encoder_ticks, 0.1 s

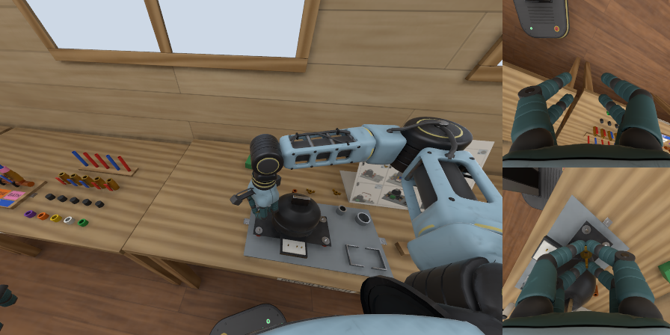R joints 93 47 -97 124 89 -85 62, 374 -127 170, -1 0 -100, 97 26 -1, 0, tips 19 -8 130, 19 6 131, -19 8 131, -19 -6 131. L joints 72 118 -62 137 104 -91 -69, 268 408 251, 0 0 -100, 0 100 0, 40, tips 18 28 131, 19 -28 131, -19 -28 131, -19 28 131. Torso joints 773. Base. Camera 130 -22 625, 67 -20 -72, -28 -96 0
3107,2579,943,3458,3064,1083,2754,0,19,-8,130,19,6,131,-19,8,131,-19,-6,131,2863,3392,1338,3602,3234,1008,1263,40,18,28,131,19,-28,131,-19,-28,131,-19,28,131,773,0,0,2048

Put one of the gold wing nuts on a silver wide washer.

3036,2565,875,3436,2957,1161,2761,0,19,7,123,19,-17,117,-19,-14,117,-19,16,117,2863,3392,1339,3602,3234,1007,1262,40,18,28,131,19,-28,131,-19,-28,131,-19,28,131,773,0,0,2048
